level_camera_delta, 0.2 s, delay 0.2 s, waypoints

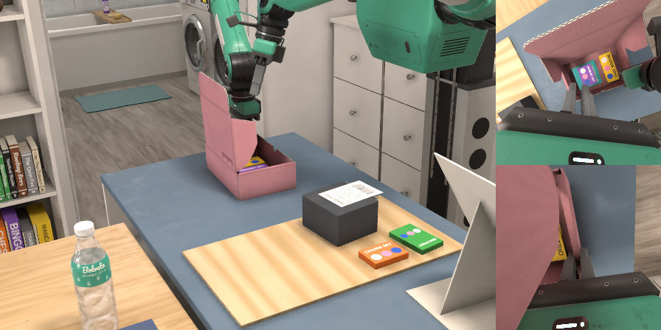R -37 620 1616, -1 100 1, -39 -1 92, 9. L -3 428 1456, -29 95 -10, 14 15 98, 10. Base. Camera 676, -2 39 92, 100 5 0

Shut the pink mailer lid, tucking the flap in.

R499508501500500500492 L482456503493533490500 B500500500
